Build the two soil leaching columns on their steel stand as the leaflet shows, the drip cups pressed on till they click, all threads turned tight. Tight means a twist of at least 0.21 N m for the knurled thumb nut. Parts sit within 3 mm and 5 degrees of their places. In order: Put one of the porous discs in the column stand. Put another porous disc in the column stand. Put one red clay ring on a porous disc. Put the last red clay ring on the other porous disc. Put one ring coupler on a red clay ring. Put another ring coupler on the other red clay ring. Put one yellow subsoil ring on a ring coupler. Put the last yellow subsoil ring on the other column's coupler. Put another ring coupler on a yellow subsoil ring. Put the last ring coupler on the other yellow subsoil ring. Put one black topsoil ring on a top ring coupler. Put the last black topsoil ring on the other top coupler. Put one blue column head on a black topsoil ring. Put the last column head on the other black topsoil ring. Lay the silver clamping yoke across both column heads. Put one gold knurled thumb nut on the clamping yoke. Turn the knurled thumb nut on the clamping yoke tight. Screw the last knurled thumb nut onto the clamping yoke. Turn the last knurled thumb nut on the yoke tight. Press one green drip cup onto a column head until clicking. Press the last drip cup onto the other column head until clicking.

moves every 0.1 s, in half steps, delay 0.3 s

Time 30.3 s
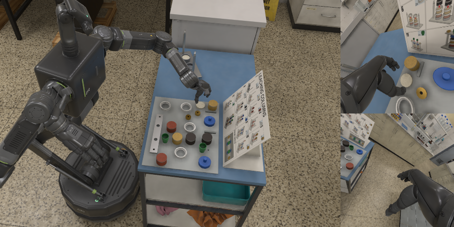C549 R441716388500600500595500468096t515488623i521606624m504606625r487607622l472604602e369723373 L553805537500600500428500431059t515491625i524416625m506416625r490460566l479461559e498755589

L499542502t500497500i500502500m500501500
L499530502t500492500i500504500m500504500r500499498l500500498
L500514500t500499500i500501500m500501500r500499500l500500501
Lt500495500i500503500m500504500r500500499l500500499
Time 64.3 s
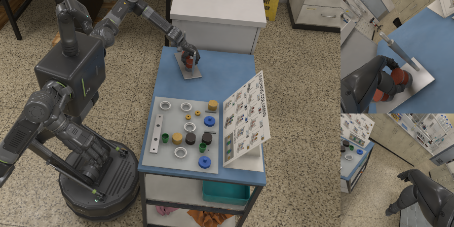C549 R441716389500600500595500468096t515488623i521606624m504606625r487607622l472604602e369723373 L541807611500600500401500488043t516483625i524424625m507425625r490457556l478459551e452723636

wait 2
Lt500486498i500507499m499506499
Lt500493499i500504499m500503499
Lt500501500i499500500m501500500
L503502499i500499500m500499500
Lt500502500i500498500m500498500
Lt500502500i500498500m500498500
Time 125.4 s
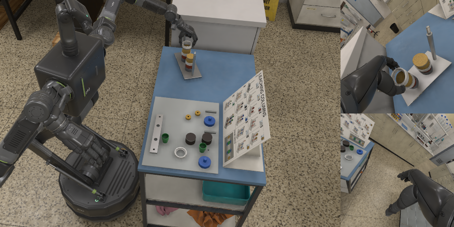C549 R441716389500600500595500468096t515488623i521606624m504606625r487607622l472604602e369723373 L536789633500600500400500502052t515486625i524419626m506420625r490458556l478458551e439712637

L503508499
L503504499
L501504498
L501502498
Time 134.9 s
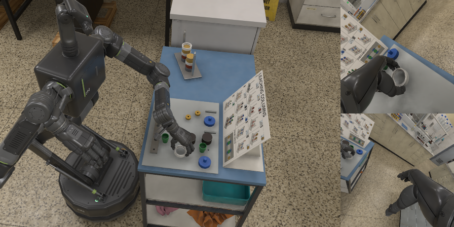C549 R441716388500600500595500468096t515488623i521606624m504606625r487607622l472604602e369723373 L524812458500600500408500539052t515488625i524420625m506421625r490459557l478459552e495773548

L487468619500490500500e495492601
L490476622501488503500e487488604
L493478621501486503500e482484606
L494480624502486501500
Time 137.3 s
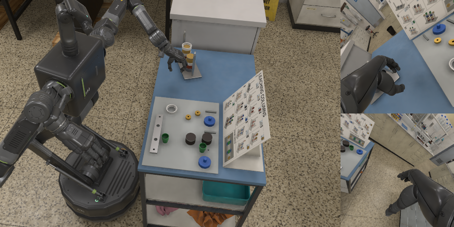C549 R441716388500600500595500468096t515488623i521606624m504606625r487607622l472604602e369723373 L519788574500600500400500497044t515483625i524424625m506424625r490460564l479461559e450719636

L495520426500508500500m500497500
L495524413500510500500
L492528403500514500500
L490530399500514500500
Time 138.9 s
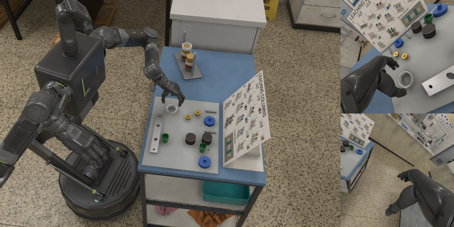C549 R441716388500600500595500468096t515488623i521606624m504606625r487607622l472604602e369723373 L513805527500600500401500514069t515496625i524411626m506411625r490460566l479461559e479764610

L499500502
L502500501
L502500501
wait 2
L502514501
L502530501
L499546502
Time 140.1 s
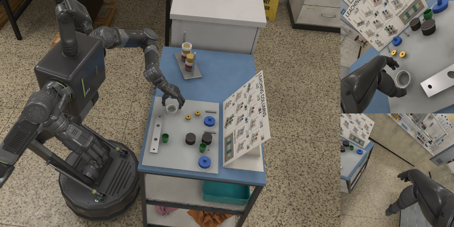C549 R441716388500600500595500468096t515488623i521606624m504606625r487607622l472604602e369723373 L513811528500600500401500514069t515496625i524411626m506412625r490460566l479461559e478766610

L500504500t501496500i500503500m500503500r500500499
Lt500500499i500501500m501500500r499500500
Lt500498500i500501500m500501500
Lt500493500i500504500m500505500r500500498l500500499
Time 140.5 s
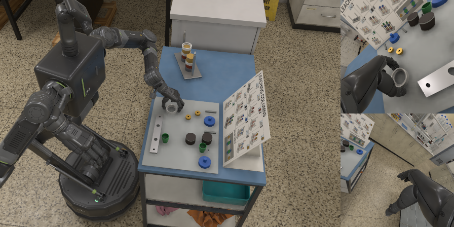C549 R441716388500600500595500468096t515488623i521606624m504606625r487607622l472604602e369723373 L513817528500600500401500514065t515494625i524414625m506414625r490460566l479461559e476768610

Lt500495500i500505500m500505500r501500500l500500501
Lt500496500i500505500m500505500
Lt500500499i500500499m500501500r500500501
Lt500493500i500502500m500502500r500500499l500500499
Lt501487499i500504500m500504499r500500497l500500497
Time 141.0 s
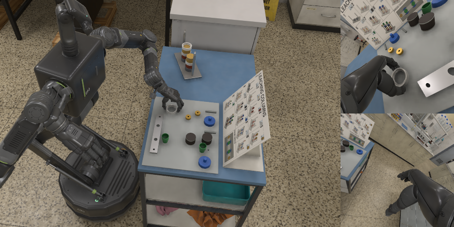C549 R441716388500600500595500468096t515488623i521606624m504606625r487607622l472604602e369723373 L513816527500600500401500514055t515489625i524418626m506419625r490460565l478461559e476768610

Lt501485499i499506500m500506499l501500497
Li499507499m500507498r500500497l501499497
Lt501485498i499509499m500509498r500500497
Ll500500498
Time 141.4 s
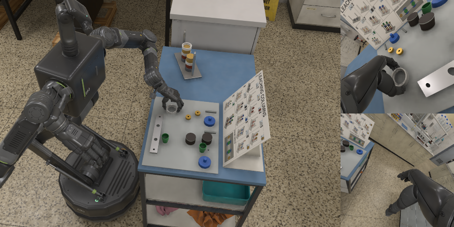C549 R441716388500600500595500468096t515488623i521606624m504606625r487607622l472604602e369723373 L513816527500600500401500514053t515487624i524419625m506419625r490460564l478460558e476768610

Lr500500497l500500498
Ll500500498
Lr500499497l500499498
L501492503
L500476504r499499498l500499498
L504464521
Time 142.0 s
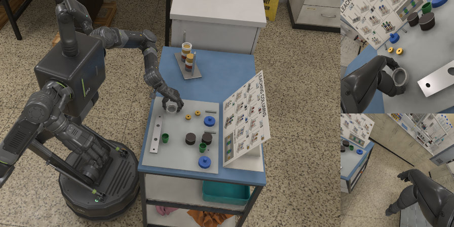C549 R441716388500600500595500468096t515488623i521606624m504606625r487607622l472604602e369723373 L513816527500600500401500514052t515487624i524419625m506420625r491460559l479460554e476768610

L506460546500498500500
L510464577500494500500r500498499l500500499
L510466596499492502500
L512466608499488502500
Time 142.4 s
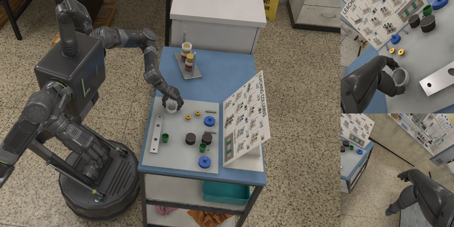C549 R441716388500600500595500468096t515488623i521606624m504606625r487607622l472604602e369723373 L513813529500600500401500514052t515487624i524419625m506420625r490459557l478459552e476766611

L511462610500486500500
L511456610500484500500
L511450605500482500500
L514448602500482500500
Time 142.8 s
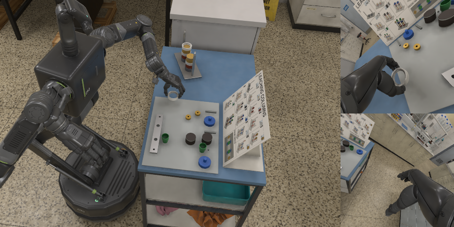C549 R441716388500600500595500468096t515488623i521606624m504606625r487607622l472604602e369723373 L515806546500600500400500509052t515487624i524419625m506420625r490457556l478459551e468751625

L516446603502482501500
L519448602500482500500e433410512
L523448602500482500500e436424507
L529454602500482500500
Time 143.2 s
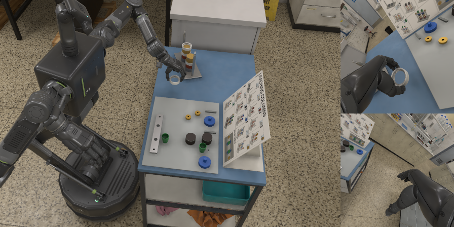C549 R441716389500600500595500468096t515488623i521606624m504606625r487607622l472604602e369723373 L517796568500600500400500497052t515487624i524419625m506420625r490457556l478459551e456727634

L538460602502484501500
L551470597500486500500
L564484587500488500500
L569500572500492500500
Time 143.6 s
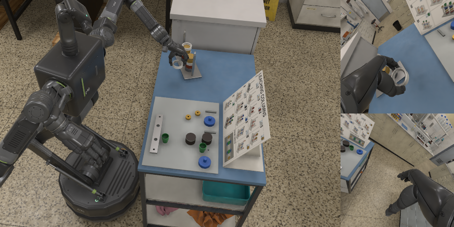C549 R441716389500600500595500468096t515488623i521606624m504606625r487607622l472604602e369723373 L522786589500600500401500485052t515487624i524419625m506420625r490457556l478459551e443710636

L566516553
L555524535503498499500
L536526518
L519520506
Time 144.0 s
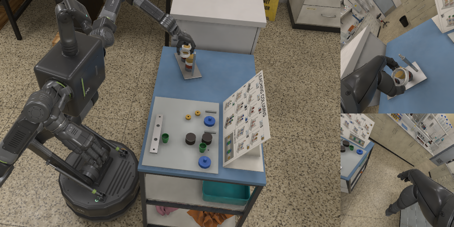C549 R441716389500600500595500468096t515488623i521606624m504606625r487607622l472604602e369723373 L533783606500600500403500476052t515487624i524419625m506420625r490457556l478459551e443709636

L506510501
hold
hold
hold
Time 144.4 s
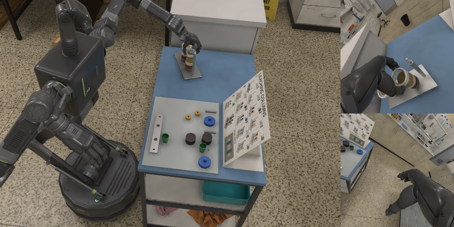C549 R441716389500600500595500468096t515488623i521606624m504606625r487607622l472604602e369723373 L541787612500600500403500476052t515487624i524419625m506420625r490457556l478459551e448715636

hold
hold
hold
L502498496
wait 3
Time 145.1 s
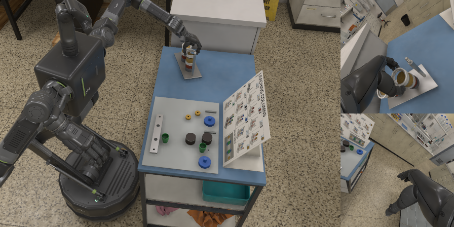C549 R441716389500600500595500468096t515488623i521606624m504606625r487607622l472604602e369723373 L541788612501600501403501476052t515487624i524419625m506420625r490457556l478459551e448715636

L501500498498500499500
L501504498497500501500
L500508500
L503512499
L503512499
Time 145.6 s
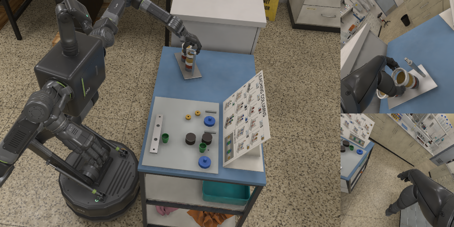C549 R441716389500600500595500468096t515488623i521606624m504606625r487607622l472604602e369723373 L541788611501600500403501476052t515487624i524419625m506420625r490457556l478459551e448715636

L501510498
L500508500
L501508498
hold
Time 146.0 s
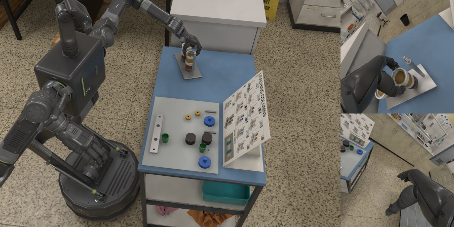C549 R441716389500600500595500468096t515488623i521606624m504606625r487607622l472604602e369723373 L541790611500600500403500476052t515487624i524419625m506420625r490457556l478459551e449716636

L501504498
hold
hold
L503500499
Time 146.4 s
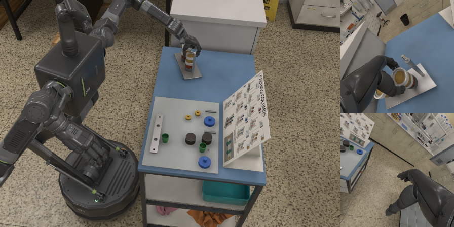C549 R441716389500600500595500468096t515488623i521606624m504606625r487607622l472604602e369723373 L541792611500600500403500476052t515487624i524420625m506420625r490457556l478459551e449717636

hold
hold
L500500500
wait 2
Lt500490499i499505500m500505499
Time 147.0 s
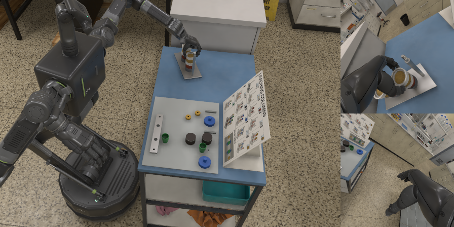C549 R441716389500600500595500468096t515488623i521606624m504606625r487607622l472604602e369723373 L541792611500600500403500476052t515487624i524420625m506420625r490457556l478459551e449717636

Lt500498500i500501500m500501500
Lt500501500i500499500m500499500
Lt500501500i500499500m500499500
Lt500502500i500498500m500498500
Lt500502500i500497500m500497500
Lt500503500
Lt500502500r500501502l500501501
L501492498t500503500i500497500m500497500r500501504l500501503
L501476498r500503505l501503504
L502460490t500499500i500501500m500501500r500501506l501501505
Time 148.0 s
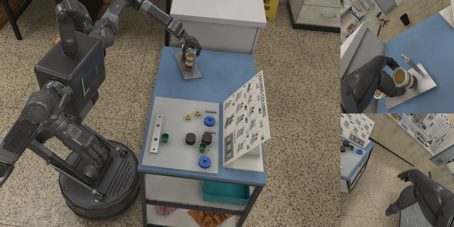C549 R441716389500600500595500468096t515488623i521606624m504606625r487607622l472604602e369723373 L541792611500600500403500476061t515491624i524415625m506416625r490457556l478459551e449716636

L506448467m500502500
L509446440500504500500r500499503l500500503
L513454412500508500500r500500502
L512468392499510502500r500500502l500500502
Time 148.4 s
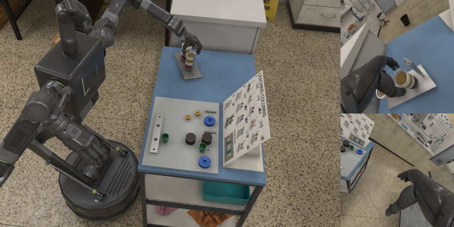C549 R441716389500600500595500468096t515488623i521606624m504606625r487607622l472604602e369723373 L541787610500600500403500476063t515492624i524414625m506415625r490460562l479461556e448715636

L515484380499512502500
L515496380500514500500
L514508379500514500500r500501501
L513514381500516500500
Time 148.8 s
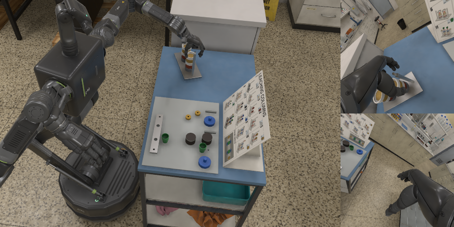C549 R441716389500600500595500468096t515488623i521606624m504606625r487607622l472604602e369723373 L543778592500600499402500481061t515491624i524416625m506416625r490459565l478461559e454722635

L514522379500518500500
L515526382500518500500e568568434
L514530384500518500500
L515530382500518500500
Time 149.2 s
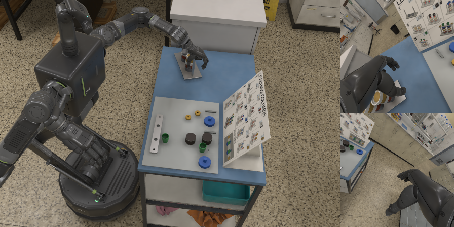C549 R441716389500600500595500468096t515488623i521606624m504606625r487607622l472604602e369723373 L546780568500600499400500491061t515491624i524416625m506416625r490460566l478461559e468742627

L516532385500518500500
L516532385501518498500
L515532386501518498500
L514532384500518500500
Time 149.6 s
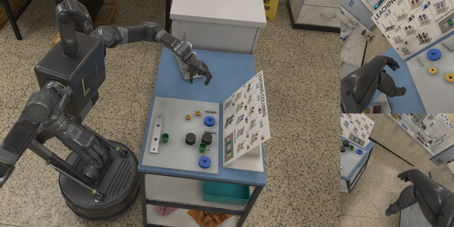C549 R441716388500600500595500468096t515488623i521606624m504606625r487607622l472604602e369723373 L549786544499600500400499504061t515491624i524416625m506416625r490460566l478461559e481755613

L516530385498516499500
L516530385498514499500e533518410
L515526386499514497500
L515524386501512498500
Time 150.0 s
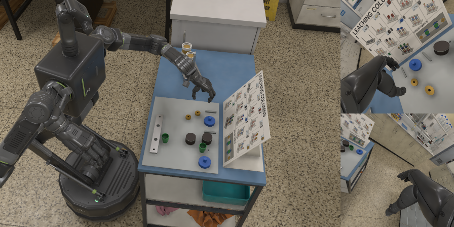C549 R441716388500600500595500468096t515488623i521606624m504606625r487607622l472604602e369723373 L552793521499600500401499516061t515491624i524416625m506416625r490460566l478461559e491763595

L513522386500510500500
L512520392498506499500
L511520406
L506520426
